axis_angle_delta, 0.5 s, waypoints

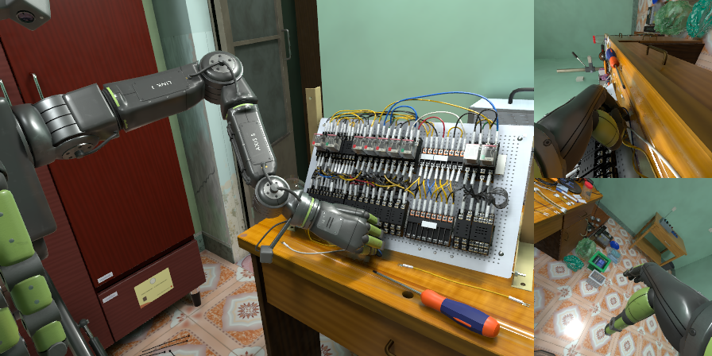R 521 32 295, 0 0 -100, 100 0 0, 96, tips 15 -12 123, 21 106 124, 4 106 125, -13 107 122, -28 104 102. L 469 557 13, 21 74 -64, -98 20 -10, 0, tips 20 -44 80, 17 -47 124, 6 -43 75, -10 -40 66, -22 -39 59. Camera 767 27 425, -68 63 -38, 71 69 -12

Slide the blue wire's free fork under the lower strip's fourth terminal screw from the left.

right position: 0.0 0.0 0.0
left position: 1.1 -0.8 0.0; rotation: -0.26 0.04 -0.97 6.9; thumb: 0.1 0.0 0.0; index: -0.1 -0.3 0.1; middle: 0.0 0.0 0.0; ring: 0.0 0.0 0.0; little: 0.0 0.1 0.0
